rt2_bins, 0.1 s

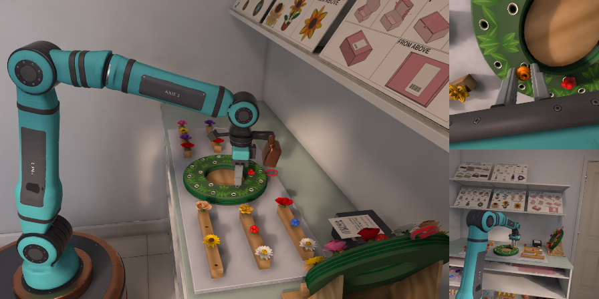R 693 -6 910, 0 0 -100, 1 100 0, 21. Base. Camera 629 -953 1499, 2 89 -46, 100 0 4

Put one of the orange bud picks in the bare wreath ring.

0 128 128 126 128 128 128 224 128 128 128
